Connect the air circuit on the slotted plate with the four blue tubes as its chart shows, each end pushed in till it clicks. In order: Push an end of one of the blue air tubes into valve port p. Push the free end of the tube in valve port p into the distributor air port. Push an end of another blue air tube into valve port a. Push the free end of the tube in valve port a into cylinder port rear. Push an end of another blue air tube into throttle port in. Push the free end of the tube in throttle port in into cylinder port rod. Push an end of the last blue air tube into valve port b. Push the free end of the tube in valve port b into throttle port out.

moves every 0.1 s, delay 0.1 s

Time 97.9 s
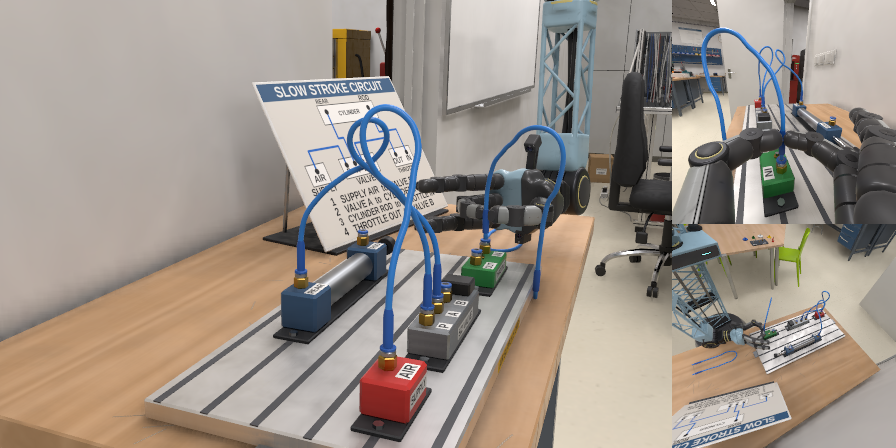C514 R554549477438497422422501562000t500486659i530594677m500510661r470594676e609436542

Rm500476483
hold
hold
hold
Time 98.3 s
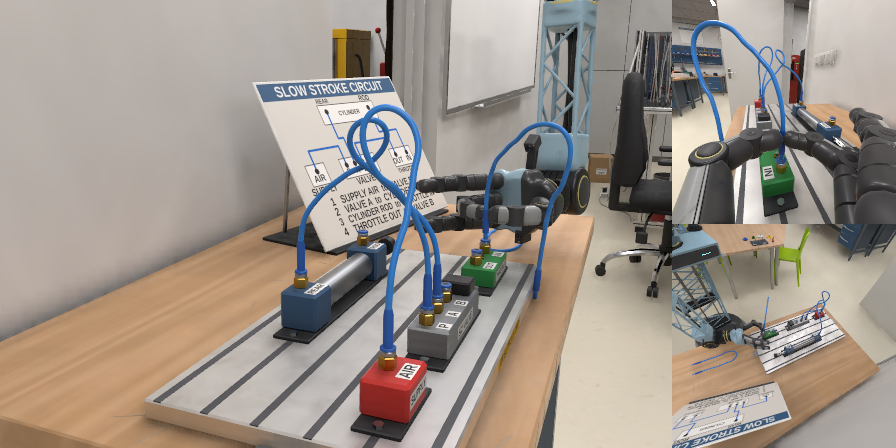C514 R554549477438497422422501562000t500486659i530594677m500509661r470594676e609436542

hold
hold
hold
R500504500
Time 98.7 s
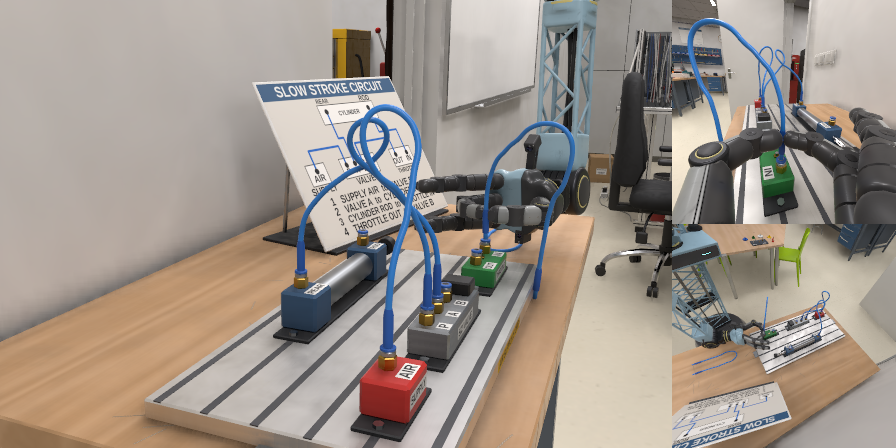C514 R554549477438497422422501562000t500486659i530594677m500509661r470594676e609436542

R500507500
R501508501
R501509501
R500510501
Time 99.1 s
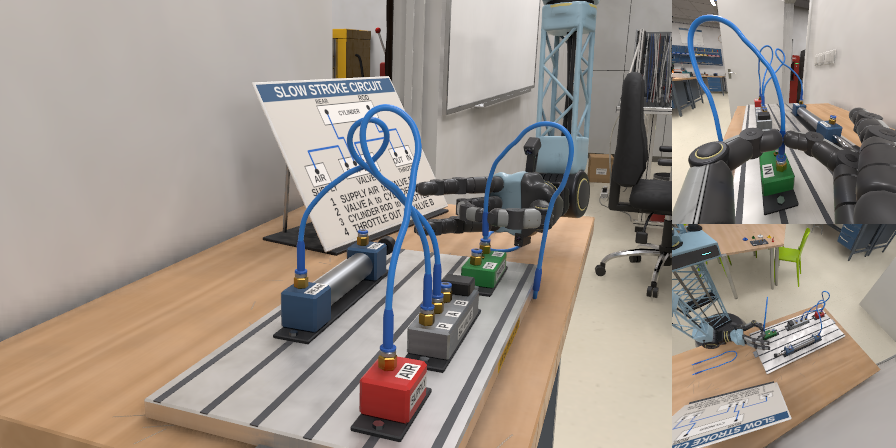C514 R554550477438496422422501562000t500486659i530594677m500509661r470594676e609438542

R500510500
hold
hold
R500502500
